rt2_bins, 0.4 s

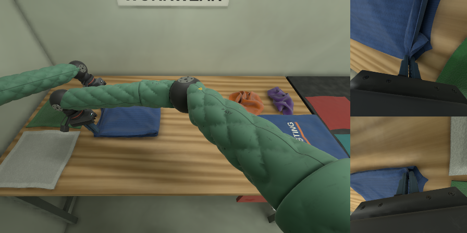R 640 388 835, 0 -29 -96, 0 96 -29, 6. L 865 392 836, 0 -42 -91, 0 91 -42, 4. Base. Head 0 48. Camera 144 9 1503, 66 -1 -75, 0 -100 1

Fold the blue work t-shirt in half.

0 128 131 131 138 128 128 201 128 130 131 146 128 128 186 128 128 128 128 128
